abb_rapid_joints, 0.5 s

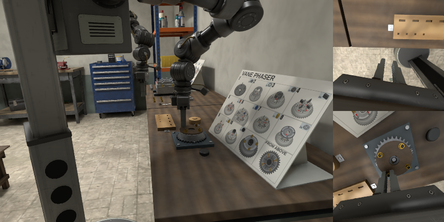R joints 83 14 -126 119 -59 -24 -131, 352 -142 67, 0 0 -100, -62 -78 0, 9. L joints 92 30 -123 127 -62 -17 -39, 380 221 133, 0 0 -100, -66 -75 0, 20. Torso joints 827. Base. Camera -165 -767 352, 55 79 -27, 81 -58 -3
T_ROB_R: MoveAbsJ [82.8,14.3,-125.6,119.3,-59.4,-23.8,-130.8], vmax, fine, tool0;
T_ROB_R: g_MoveTo 9.0;
T_ROB_L: MoveAbsJ [92.2,29.7,-123.2,126.6,-62.2,-16.8,-39.2], vmax, fine, tool0;
T_ROB_L: g_MoveTo 20.0;
Set_torso [826.8];
Set_base [0.0,0.0,0.0];

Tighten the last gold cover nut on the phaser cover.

T_ROB_R: MoveAbsJ [79.6,16.3,-120.4,118.8,-64.7,-24.3,-71.0], vmax, fine, tool0;
T_ROB_R: g_MoveTo 0.0;
Set_base [0.1,0.0,0.0];
